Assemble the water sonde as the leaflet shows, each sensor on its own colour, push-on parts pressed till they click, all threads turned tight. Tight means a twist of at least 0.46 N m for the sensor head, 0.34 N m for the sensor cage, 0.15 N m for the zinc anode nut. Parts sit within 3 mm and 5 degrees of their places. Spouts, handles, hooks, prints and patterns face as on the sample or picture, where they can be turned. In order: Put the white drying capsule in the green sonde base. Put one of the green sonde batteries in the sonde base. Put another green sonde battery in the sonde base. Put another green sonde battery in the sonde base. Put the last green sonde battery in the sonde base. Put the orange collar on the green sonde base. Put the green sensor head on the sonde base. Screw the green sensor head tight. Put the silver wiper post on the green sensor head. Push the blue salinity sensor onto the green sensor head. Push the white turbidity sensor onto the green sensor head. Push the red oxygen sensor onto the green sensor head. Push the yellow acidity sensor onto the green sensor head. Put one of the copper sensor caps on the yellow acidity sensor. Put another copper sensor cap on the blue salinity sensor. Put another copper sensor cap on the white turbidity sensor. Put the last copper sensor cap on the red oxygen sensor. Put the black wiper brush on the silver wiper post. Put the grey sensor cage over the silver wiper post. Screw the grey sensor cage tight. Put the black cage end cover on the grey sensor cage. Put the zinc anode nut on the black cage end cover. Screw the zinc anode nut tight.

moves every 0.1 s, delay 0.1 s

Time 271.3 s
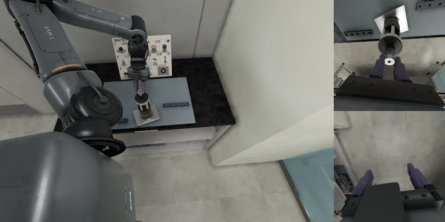C560 R589701175500600500521500402094e499654167 L465645360494594466598500482027e413542352 E578560

hold
L499504500501500499500
L499508500
L499508500
L500506500
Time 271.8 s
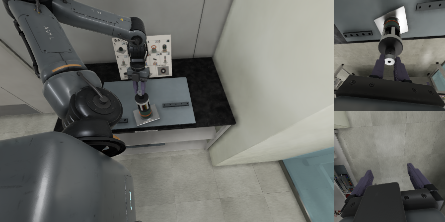C560 R589701175500600500521500402094e499654167 L464647360495594466598499482027e413542352 E578560

L500505500
L500504500
L499505500
L500506501
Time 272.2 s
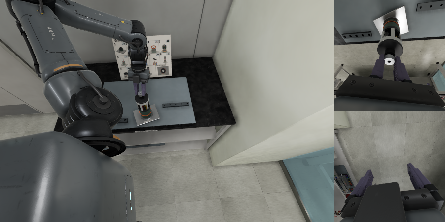C560 R589701175500600500521500402094e499654167 L464649360495594466598499482027e414543352 E578560

hold
L499501500
hold
hold
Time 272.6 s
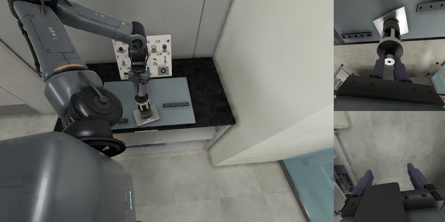C560 R589701175500600500521500402094e499654167 L464651360495594466598499482027e414543353 E578560

L499501500500500501516
hold
hold
hold
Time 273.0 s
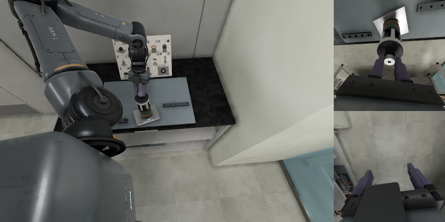C560 R589701175500600500521500402094e499654167 L464651360494594466598499482037e414543353 E578560

hold
hold
L500501500504500499500
L500501500510500498500
L500500500514500497500
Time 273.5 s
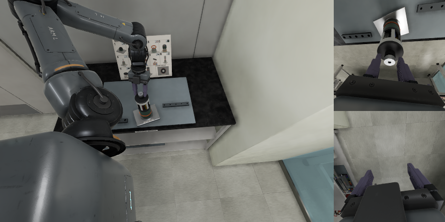C560 R589701175500600500521500402094e499654167 L464651360495595469598500482043e414543353 E578560

L500500501515500497500
L500500501515500497500
L500500500514500497500e487498488
L500500500511489498500
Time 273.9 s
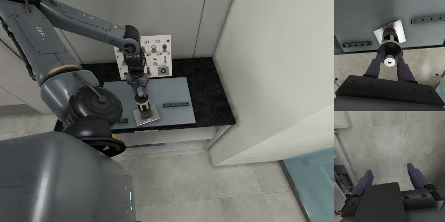C560 R589701175500600500521500402094e499654167 L464651360498600490598500481043e408540347 E578560

L501500500506469499500
L500500501501456500500
L500500501500453500500e498506501
L500500500500453500500
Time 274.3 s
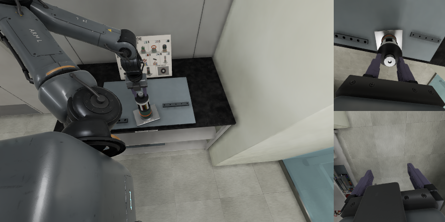C560 R589701175500600500521500402094e499654167 L464651360501600501598499521043e405540344 E578560

L500500499499452500500
L500500500499452500500e498506501
L500500501500452500500
L500500500500453500500
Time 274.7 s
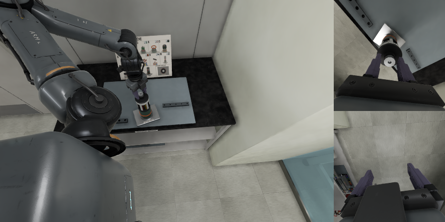C560 R589701175500600500521500402094e499654167 L464651360500600500558500581043e403543344 E578560

L500500499500453500500e497506500
L500500500500452500500
L500500500499452500500
L500500500499452500500
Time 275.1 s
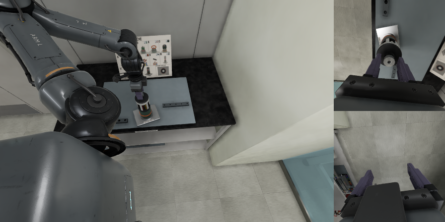C560 R589701175500600500521500402094e499654167 L464651360500600501489499599043e402545345 E578560

L500500500500452500500e498505500
L499500500500453500500
L500500500500453500500e498507500
L500500500500458500500
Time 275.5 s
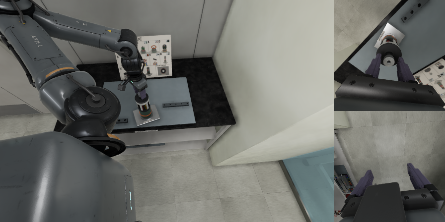C560 R589701175500600500521500402094e499654167 L464651360500600500425500566043e402547345 E578560

L500500500500469500500
L500500500500480500460
L501500500500489500460
L500500500500495500460
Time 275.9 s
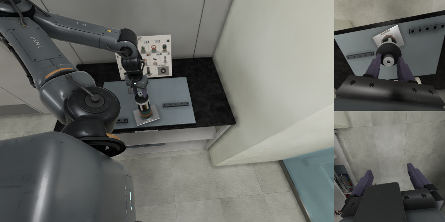C560 R589701175500600500521500402094e499654167 L464651360500600500403500523043e401548345 E578560

L500500500
L500500500500500500464
hold
L499500500500512500500
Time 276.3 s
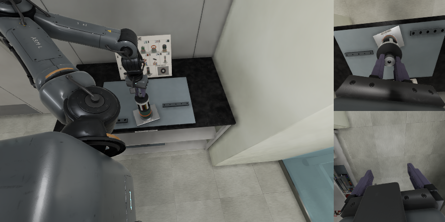C560 R589701175500600500521500402094e499654167 L464651360500600500402500518027e401548345 E578560

L499500500500533500500e501499500
L499500500500547500500
L499500500500551500500
L499500500500552501500e502496501
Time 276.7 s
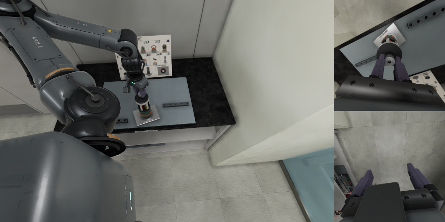C560 R589701175500600500521500402094e499654167 L464651360500600500418500558027e402547345 E578560

L499500500500552501500
L499500500500552500500
L499500500500551500500e502496500
L499500500500551500500
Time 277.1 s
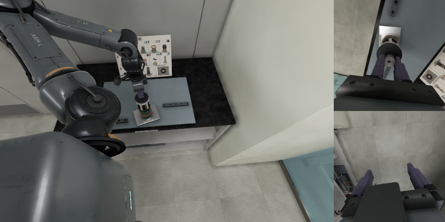C560 R589701175500600500521500402094e499654167 L465651360500600500484500599027e403545345 E578560

L499500500500552500500
L499500500501552500500e502497499
L499500500501552500500
L499501500500552500500
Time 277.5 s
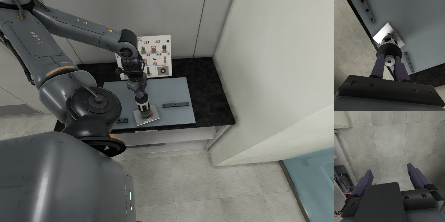C560 R589701175500600500521500402094e499654167 L464651360500600500567500574027e404543345 E578560

L499501501500552500500
L499501500501552500500e501495499
L499501500501551500500
L499501500500551500500
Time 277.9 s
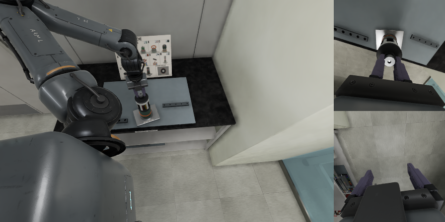C560 R589701175500600500521500402094e499654167 L464651360500600500599500514027e405540345 E578560

L499501500500551500500e500495499
L499501500500552500500
L499501500500552500500
L499501500500552500500e502496500
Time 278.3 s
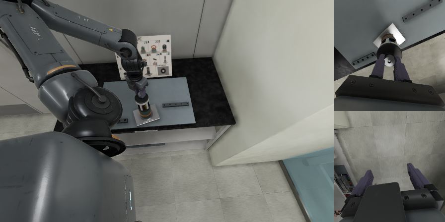C560 R589701175500600500521500402094e499654167 L464651360500600500580500439027e406538345 E578560

L499501500500552500500
L499501500500552500500
L499501500500551500500e503495500
L499501500500551500500
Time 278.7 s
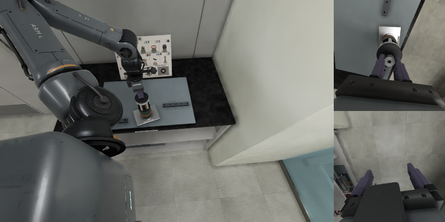C560 R589701175500600500521500402094e499654167 L464651360500600500512500401027e408536345 E578560

L499501500500552500500
L499501500500552500500e504496501
L499501500500552500500
L499501500500545500500
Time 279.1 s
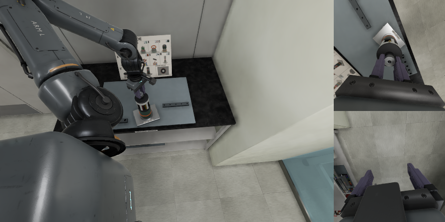C560 R589701175500600500521500402094e499654167 L464652360500600500438500422027e410534345 E578560

L499501500500534500500
L499501500500522500516
L499501500500512500500
L499501500500505500500
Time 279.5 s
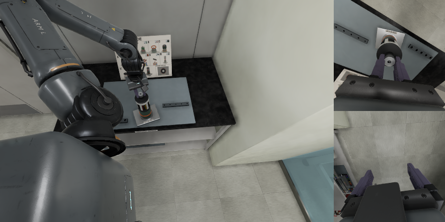C560 R589701175500600500521500402094e499654167 L464652360500600500407500464027e412532345 E578560

hold
hold
hold
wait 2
L500500500500478500500e496505500
